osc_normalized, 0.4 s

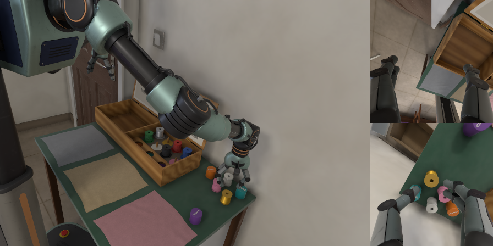R 323 -633 98, 0 0 -100, -26 97 0, 47, tips 0 -33 146, 12 31 147, -12 32 147. L 559 188 258, 0 0 -100, 0 -100 0, 126, tips 0 75 145, 12 -74 147, -12 -74 147. Base. Camera -405 -691 736, 81 31 -50, 42 -90 13

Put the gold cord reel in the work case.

[-0.001, 0.000, -0.186, 0.000, 0.000, 0.000, 0.15, 0.000, -0.006, 0.000, 0.000, 0.006, 0.000, 0.000, 0.000, 0.000, 0.000, 0.000, 0.000, 0.000, 0.000, 0.000, -1.00, 0.000, 0.000, 0.000, 0.000, 0.000, 0.000, 0.000, 0.000, 0.000, 0.000, 0.000, 0.000]
